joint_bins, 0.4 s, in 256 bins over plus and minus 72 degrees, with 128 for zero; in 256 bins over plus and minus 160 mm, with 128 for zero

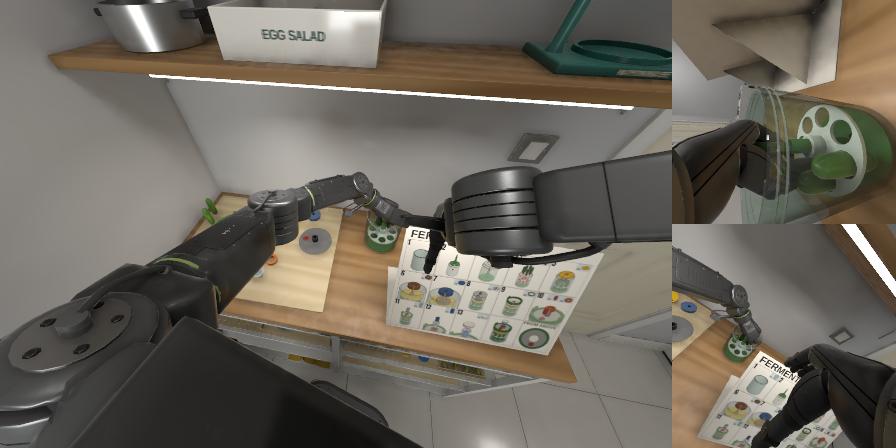R joints 135 22 -117 133 -101 68 -69, 402 -30 1217, 0 0 -100, 100 0 0, 81, tips 13 -10 103, 18 89 104, 3 90 105, -11 90 102, -24 88 86. L joints 66 16 -82 37 123 -45 -120, 677 79 954, 53 -12 -84, 24 97 1, 14, tips 13 -25 105, 20 -53 105, 5 -51 106, -9 -35 50, -18 -34 45. Torso joints 871. Base. Head 24 49. Camera 126 32 1538, 59 27 -76, 41 -91 0

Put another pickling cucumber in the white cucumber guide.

128 128 128 128 128 128 128 255 128 128 128 128 128 128 128 128 128 128 128 128 128 128 128 128 128 128 128 128 128 128 50 128 132 129 128 125 128 128 125 129 128 128 127 128 128 127 128 128 128 128 128 128
